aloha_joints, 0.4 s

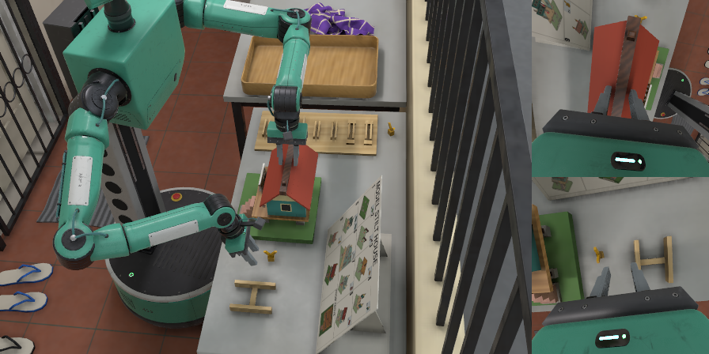R joints 45 68 -62 114 -121 66 31, 548 -356 101, 33 9 -94, 27 -96 0, 38. L joints 82 11 -84 90 -98 83 -1, 569 -88 223, 3 -18 -98, -98 -19 1, 33. Torso joints 660. Base. Camera 1069 -1310 1595, -29 61 -74, 94 34 -8
[1.431, 0.198, -1.471, 1.572, -1.702, 1.454, -0.022, 0.30, 0.788, 1.178, -1.083, 1.992, -2.111, 1.153, 0.542, 0.35, 0.660, 0.000, 0.000, 0.000]

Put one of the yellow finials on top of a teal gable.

[1.478, 0.273, -1.422, 1.594, -1.648, 1.496, -0.045, 0.35, 0.812, 1.081, -1.128, 2.014, -2.192, 1.210, 0.648, 0.35, 0.660, 0.000, 0.000, 0.000]
